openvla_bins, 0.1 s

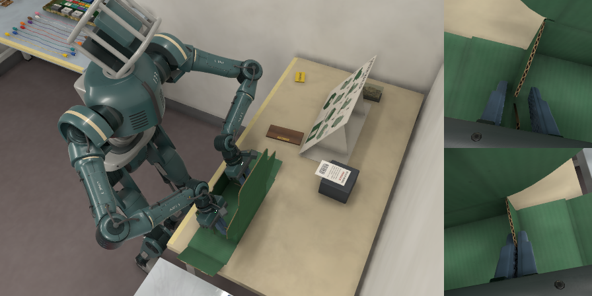R 8 285 1463, 43 73 53, -50 68 -54, 2. L 105 135 1617, 46 74 50, -48 68 -55, 30. Base. Camera 1361, -4 -64 -77

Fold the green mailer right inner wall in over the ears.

128 128 128 128 128 128 1 129 129 127 128 128 128 55 128 128 128
